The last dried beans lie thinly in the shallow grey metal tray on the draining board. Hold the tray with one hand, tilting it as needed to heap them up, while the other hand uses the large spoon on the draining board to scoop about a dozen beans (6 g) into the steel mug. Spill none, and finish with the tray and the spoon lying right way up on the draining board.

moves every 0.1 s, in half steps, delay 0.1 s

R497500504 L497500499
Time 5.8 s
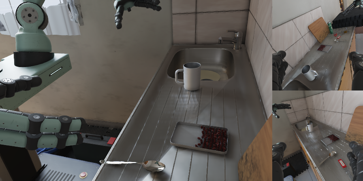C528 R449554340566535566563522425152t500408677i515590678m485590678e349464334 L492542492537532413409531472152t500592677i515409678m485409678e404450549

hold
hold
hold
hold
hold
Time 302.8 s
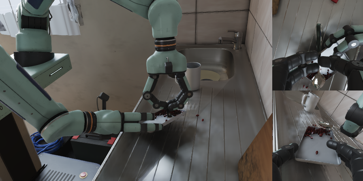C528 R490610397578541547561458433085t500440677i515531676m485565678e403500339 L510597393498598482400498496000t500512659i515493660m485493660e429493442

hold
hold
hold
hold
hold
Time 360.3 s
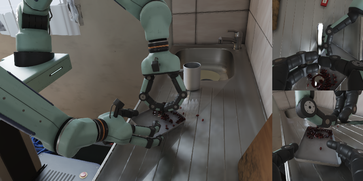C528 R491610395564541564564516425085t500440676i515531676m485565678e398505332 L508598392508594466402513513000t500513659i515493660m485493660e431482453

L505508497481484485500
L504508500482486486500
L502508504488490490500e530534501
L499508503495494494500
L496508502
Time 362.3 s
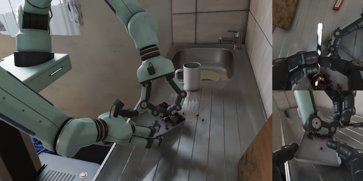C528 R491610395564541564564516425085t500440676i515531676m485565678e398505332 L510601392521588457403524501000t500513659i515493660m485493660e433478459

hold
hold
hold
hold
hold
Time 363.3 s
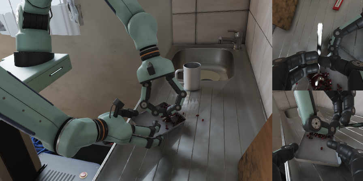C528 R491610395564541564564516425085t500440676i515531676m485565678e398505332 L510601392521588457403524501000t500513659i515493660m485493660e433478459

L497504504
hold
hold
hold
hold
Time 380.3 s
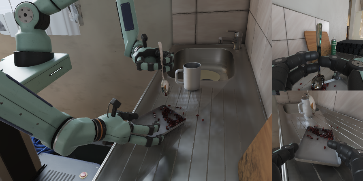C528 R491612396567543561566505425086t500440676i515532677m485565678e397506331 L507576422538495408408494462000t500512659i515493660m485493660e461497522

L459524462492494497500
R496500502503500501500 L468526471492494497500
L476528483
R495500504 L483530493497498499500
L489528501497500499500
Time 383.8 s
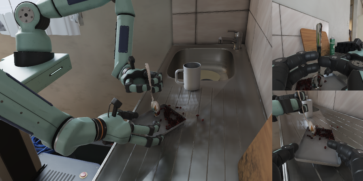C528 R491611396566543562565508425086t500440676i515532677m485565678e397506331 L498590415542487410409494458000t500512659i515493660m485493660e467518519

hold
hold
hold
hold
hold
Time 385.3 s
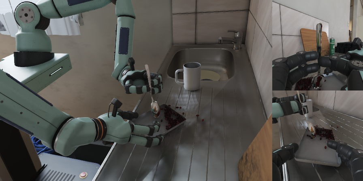C528 R491611396566543562565508425086t500440676i515532677m485565678e397506331 L498590415542486410409494458000t500512659i515493660m485493660e467519519

hold
hold
L496504502
hold
hold
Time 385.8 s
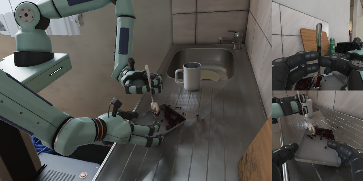C528 R491611396566543562565508425086t500440676i515532677m485565678e397506331 L498591415542486410409494458000t500512659i515493660m485493660e467519519

hold
hold
hold
hold
hold
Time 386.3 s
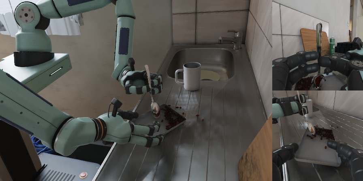C528 R491611396566543562565508425086t500440676i515532677m485565678e397506331 L498591415542486410409494458000t500512659i515493660m485493660e467519519

hold
hold
hold
hold
hold
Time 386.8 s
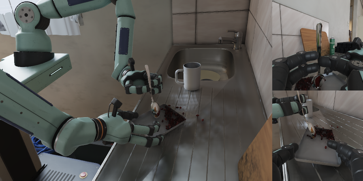C528 R491611396566543562565508425086t500440676i515532677m485565678e397506331 L498591415542486410409494458000t500512659i515493660m485493660e467519519

L496504502
hold
hold
hold
hold
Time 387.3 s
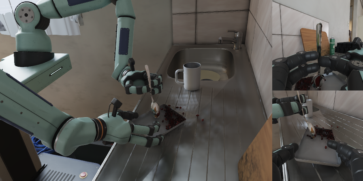C528 R491611396566543562565507425086t500440676i515532677m485565678e397506331 L498591416542486410409494458000t500512659i515493660m485493660e467519519

hold
hold
L495502503
L492502506
L491500509
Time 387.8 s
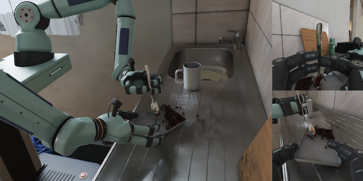C528 R491611396566543562565507425086t500440676i515532677m485565678e397506331 L498591416542486410409494458000t500512659i515493660m485493660e467519520

L491500509
L491500509
L492500511
L492500511
L492500511
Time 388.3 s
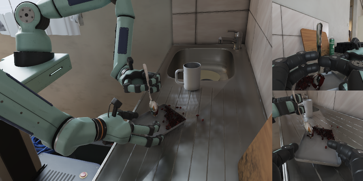C528 R491611396566543562565507425086t500440676i515532677m485565678e397506331 L497590418542486410409494458000t500512659i515493660m485493660e467519522

L493500508
L495500507
hold
L495502503
hold
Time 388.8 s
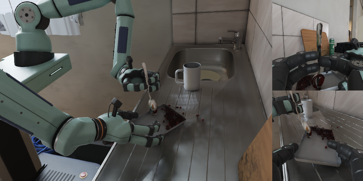C528 R491611396566543562565508425086t500440676i515532677m485565678e397506331 L496590419542486410409494458000t500512659i515493660m485493660e467518523

hold
hold
hold
hold
hold
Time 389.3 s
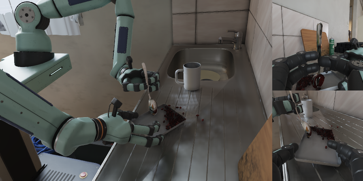C528 R491611396566543562565508425086t500440676i515532677m485565678e397506331 L496590419542486410409494458000t500512659i515493660m485493660e467518523

hold
hold
hold
hold
hold
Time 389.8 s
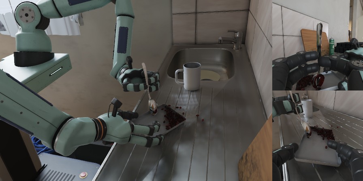C528 R491611396566543562565508425086t500440676i515532677m485565678e397506331 L496590419542486410409494458000t500512659i515493660m485493660e467518523

hold
hold
hold
hold
hold
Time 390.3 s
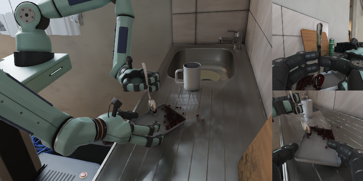C528 R491611396566543562565508425086t500440676i515532677m485565678e397506331 L496590419542486410409494458000t500512659i515493660m485493660e467518523

hold
hold
hold
hold
hold
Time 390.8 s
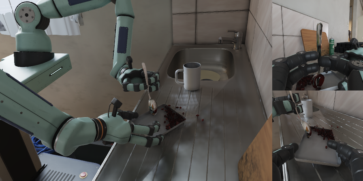C528 R491611396566543562565508425086t500440676i515532677m485565678e397506331 L496590419542486410409494458000t500512659i515493660m485493660e467518523

hold
hold
hold
hold
hold
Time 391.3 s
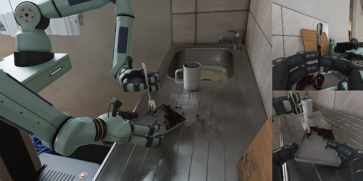C528 R491611396566543562565508425086t500440676i515532677m485565678e397506331 L496590419542486410409494458000t500512659i515493660m485493660e467518523

hold
hold
hold
hold
hold
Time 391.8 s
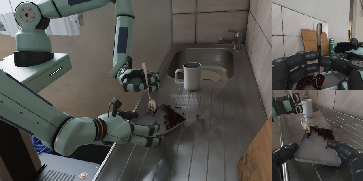C528 R491611396566543562565508425086t500440676i515532677m485565678e397506331 L496590419542486410409494458000t500512659i515493660m485493660e467518523

hold
hold
hold
hold
hold
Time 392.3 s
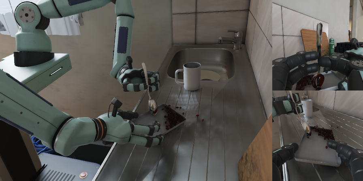C528 R491611396566543562565508425086t500440676i515532677m485565678e397506331 L496590419542486410409494458000t500512659i515493660m485493660e467518523

hold
hold
hold
hold
hold
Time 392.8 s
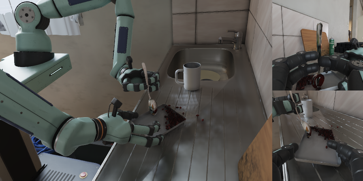C528 R491611396566543562565508425086t500440676i515532677m485565678e397506331 L496590419542486410409494458000t500512659i515493660m485493660e467518523

hold
hold
hold
hold
hold
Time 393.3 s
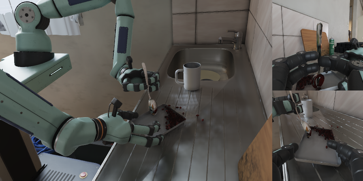C528 R491611396566543562565508425086t500440676i515532677m485565678e397506331 L496590419542486410409494458000t500512659i515493660m485493660e467518523

hold
hold
hold
hold
L495502503
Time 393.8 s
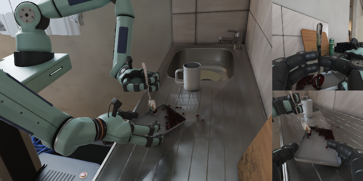C528 R491611396566543562565508425086t500440676i515532677m485565678e397506331 L496590419542486410409494458000t500512659i515493660m485493660e467518523

L494502505
L494500505
L492500506
L492500506
L493500508
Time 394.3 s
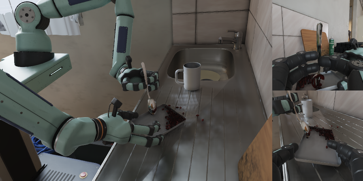C528 R491611396566542562565508425086t500440676i515532677m485565678e397506331 L495590420542486410409494458000t500512659i515493660m485493660e467518524

hold
L494502505
L495502503
hold
hold
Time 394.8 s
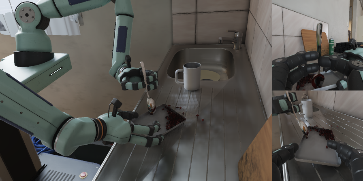C528 R491611396566543562565508425086t500440676i515532677m485565678e397506331 L495589421542486410409494458000t500512659i515493660m485493660e467518524

hold
hold
hold
hold
hold
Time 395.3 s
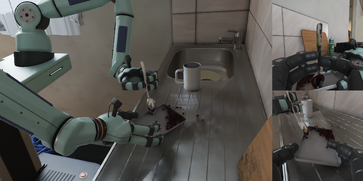C528 R491611396566543562565508425086t500440676i515532677m485565678e397506331 L495589421542486410409494458000t500512659i515493660m485493660e467518524

hold
hold
hold
hold
hold
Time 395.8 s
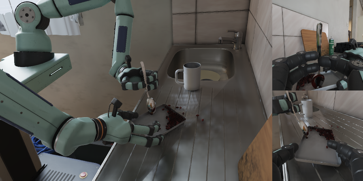C528 R491611396566543562565508425086t500440676i515532677m485565678e397506331 L495589421542486410409494458000t500512659i515493660m485493660e467518524

hold
hold
hold
hold
hold
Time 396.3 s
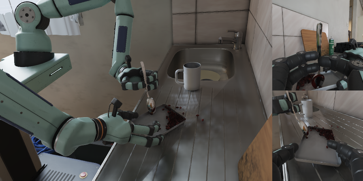C528 R491611396566543562565508425086t500440676i515532677m485565678e397506331 L495589421542486410409494458000t500512659i515493660m485493660e467518524

hold
hold
hold
hold
hold
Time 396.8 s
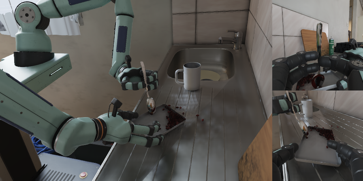C528 R491611396566543562565508425086t500440676i515532677m485565678e397506331 L495589421542486410409494458000t500512659i515493660m485493660e467518524

hold
hold
hold
hold
hold
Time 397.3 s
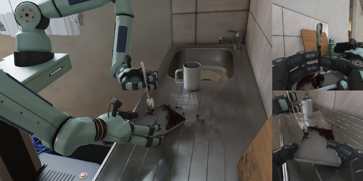C528 R491611396566543562565508425086t500440676i515532677m485565678e397506331 L495589421542486410409494458000t500512659i515493660m485493660e467518524

hold
hold
hold
hold
hold
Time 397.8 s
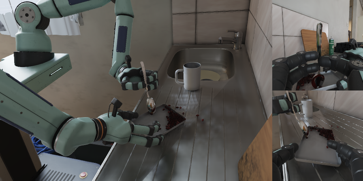C528 R491611396566543562565508425086t500440676i515532677m485565678e397506331 L495589421542486410409494458000t500512659i515493660m485493660e467518524

hold
hold
hold
hold
hold
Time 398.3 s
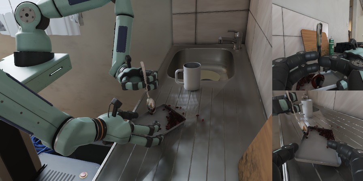C528 R491611396566543562565508425086t500440676i515532677m485565678e397506331 L495589421542486410409494458000t500512659i515493660m485493660e467518524

hold
hold
hold
hold
hold
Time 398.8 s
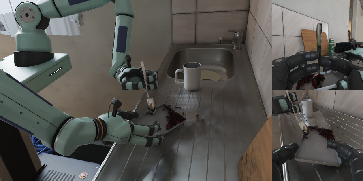C528 R491611396566543562565508425086t500440676i515532677m485565678e397506331 L495589421542486410409494458000t500512659i515493660m485493660e467518524

hold
hold
hold
hold
hold
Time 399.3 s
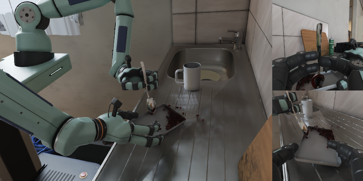C528 R491611396566543562565508425086t500440676i515532677m485565678e397506331 L495589421542486410409494458000t500512659i515493660m485493660e467518524

hold
hold
hold
hold
L498500501504502503500
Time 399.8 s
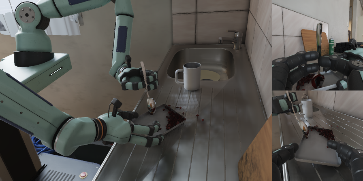C528 R491611396566543562565508425086t500440676i515532677m485565678e397506331 L495589421542486410409494458000t500512659i515493660m485493660e467518524

L500498500504504505500
hold
L496502502503500501500
L497502504
L497502504
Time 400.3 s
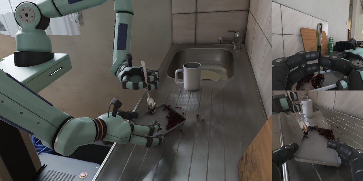C528 R491611396566543562565508425086t500440676i515532677m485565678e397506331 L496589421541490410409493459000t500512659i515493660m485493660e466514523

hold
hold
L494502501
L493502499
L492502497
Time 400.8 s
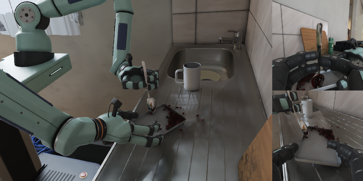C528 R491611396566543562565508425086t500440676i515532677m485565678e397506331 L496589421541490410409493459000t500512659i515493660m485493660e466514523

L493502499
L495502503
L498502505
L501502506
hold
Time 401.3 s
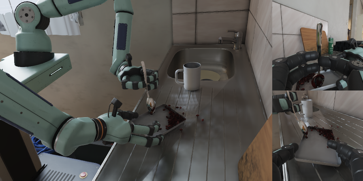C528 R491611396566543562565508425086t500440676i515532677m485565678e397506331 L495589421541490410409493459000t500512659i515493660m485493660e466515523

L496502502
L493500499
hold
hold
hold
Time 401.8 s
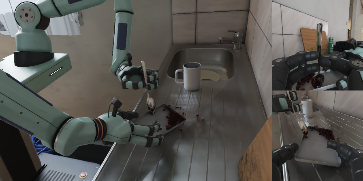C528 R491611396566543562565508425086t500440676i515532677m485565678e397506331 L495589421541490410409493459000t500512659i515493660m485493660e466514523

hold
hold
hold
hold
hold
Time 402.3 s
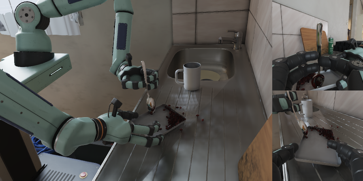C528 R491611396566543562565508425086t500440676i515532677m485565678e397506331 L495589421541490410409493459000t500512659i515493660m485493660e466514523

hold
L496502500501502502500
L499502498504502503500
L502500495507500505500
L503498492510500506500
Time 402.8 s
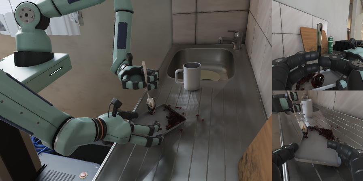C528 R491611396566543562565507425086t500440676i515532677m485565678e397506331 L496589421541493409409492460000t500512659i515493660m485493660e465512522

L503498492511500508500
L503500492512500510500
L505500491512502510500
L505498491513502509500
L505498493513500509500
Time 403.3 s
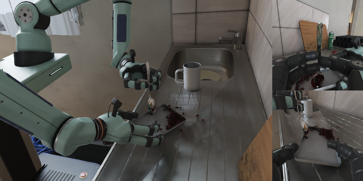C528 R491611396566543562565507425086t500440676i515532677m485565678e397506331 L498589418540505409409489460000t500512659i515493660m485493660e463501517

L505498491513500509500
L504500489512500510500
L505498491512500510500
L503498492511502508500
L503498492510502506500
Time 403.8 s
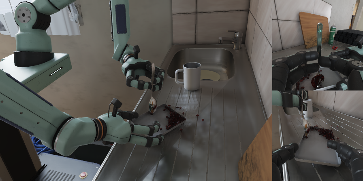C528 R491611396566542562565508425086t500440676i515532677m485565678e397506331 L500588415539518409410485459000t500512659i515493660m485493660e459492512

L502500495509500505500
L498500496506500504500
L497500499
hold
hold
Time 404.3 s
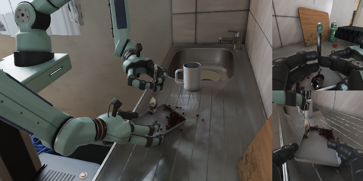C528 R491611396566542562565508425086t500440676i515532677m485565678e397506331 L501588414538523410410485458000t500512659i515493660m485493660e457488510

hold
hold
hold
hold
hold
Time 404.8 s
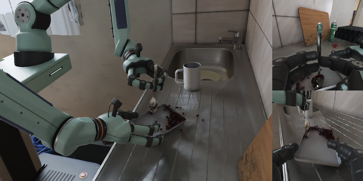C528 R491611396566543562565508425086t500440676i515532677m485565678e397506331 L501588414538523410410485458000t500512659i515493660m485493660e457488510

hold
L496502500501500502500
L496502497504500503500
L499502494507500505500
L503502492510500506500
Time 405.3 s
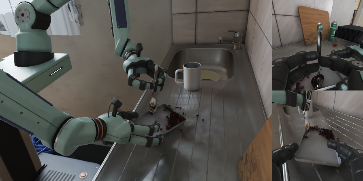C528 R491611396566543562565508425086t500440676i515532677m485565678e397506331 L501589414537526411411484458000t500512659i515493660m485493660e456487509

L505502491511502508500
L505502491512502510500
L503502492512500510500
L502502490512500510500
L504502489512500510500
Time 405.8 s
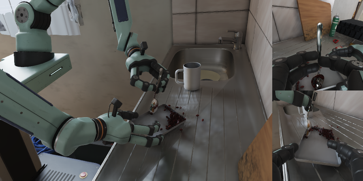C528 R491611396566543562565508425086t500440676i515532677m485565678e397506331 L503589411534537413412481457000t500512659i515493660m485493660e453482506

L504502489513502509500
L502504490513502509500
L502502490512500510500
L500502491511500508500
L500502491510502506500
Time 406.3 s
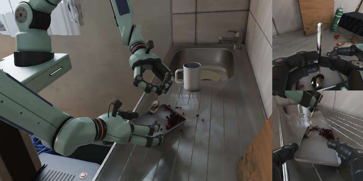C528 R491611396566542562565508425086t500440676i515532677m485565678e397506331 L506590409530549418414478455000t500512659i515493660m485493660e450477501

L499502494507502505500
L498502496504500505500
hold
hold
hold
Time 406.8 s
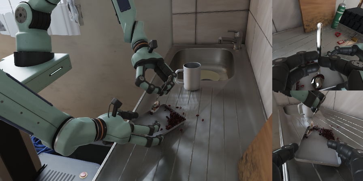C528 R491611396566542562565508425086t500440676i515532677m485565678e397506331 L506591408528553420414477455000t500512659i515493660m485493660e449476501

hold
hold
hold
hold
hold
